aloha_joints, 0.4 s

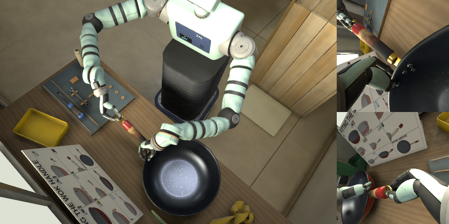R joints 81 58 -59 90 -87 43 -98, 639 -50 149, -10 98 -18, 75 -5 -66, 0, tips 15 36 103, 18 45 104, 4 43 104. L joints 76 36 -31 75 86 -91 -32, 701 139 82, 46 28 -84, -11 96 26, 0, tips 12 -34 103, 18 -42 104, 3 -43 103. Torso joints 130. Base. Camera 905 305 1070, -39 -20 -90, -55 83 6
[1.321, 0.635, -0.547, 1.305, 1.498, -1.593, -0.550, 0.00, 0.012, -0.034, 0.103, 0.018, -0.042, 0.104, 0.003, -0.043, 0.103, 1.406, 1.013, -1.027, 1.573, -1.518, 0.750, -1.712, 0.00, 0.015, 0.036, 0.103, 0.018, 0.045, 0.104, 0.004, 0.043, 0.104, 0.130, 0.000, 0.000, 0.000]

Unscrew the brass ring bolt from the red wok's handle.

[1.320, 0.636, -0.547, 1.310, 1.497, -1.593, -0.548, 0.01, 0.019, -0.075, 0.073, 0.015, -0.017, 0.086, 0.006, -0.023, 0.087, 1.403, 1.025, -1.020, 1.576, -1.507, 0.765, -1.708, 0.21, 0.012, 0.024, 0.105, 0.018, 0.054, 0.106, 0.004, 0.054, 0.106, 0.131, 0.000, 0.000, 0.000]
